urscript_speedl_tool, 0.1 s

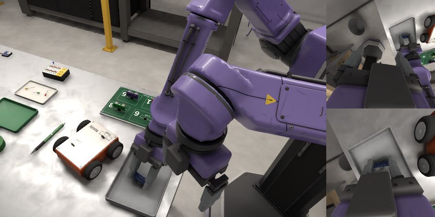R -27 614 329, -30 87 -40, -80 0 60, 44. L 67 404 218, 0 100 0, -58 0 82, 94. Camera 639, 4 72 70, 100 -6 0

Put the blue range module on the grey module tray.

speedl(in_tool([0.000, 0.000, 0.000, 0.00, 0.00, 0.00]), a=5) # right
rq_move(65) # right
speedl(in_tool([0.000, 0.000, 0.000, 0.00, 0.00, 0.00]), a=5) # left
rq_move(0) # left
